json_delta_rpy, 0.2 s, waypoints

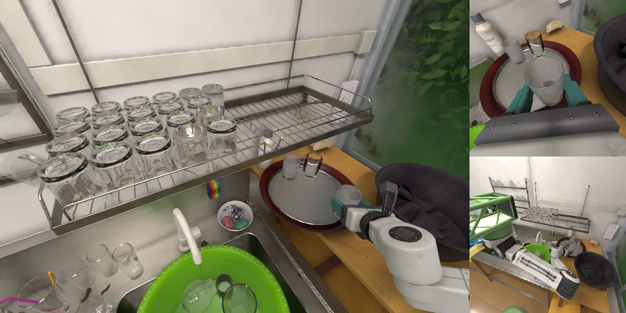R 803 -236 553, 83 -28 -49, -32 -95 0, 60. Base. Head -15 38. Camera 525 172 1015, 76 -21 -62, -26 -97 0

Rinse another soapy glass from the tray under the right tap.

{"arm": {"position": {"x": -15.3, "y": 50.8, "z": 0.0}, "rotation": {"roll": 0.0, "pitch": 0.0, "yaw": 1.5}, "grip": 0.53}, "base": {"forward": 0.0, "left": 0.1, "turn_left": 0.0}}
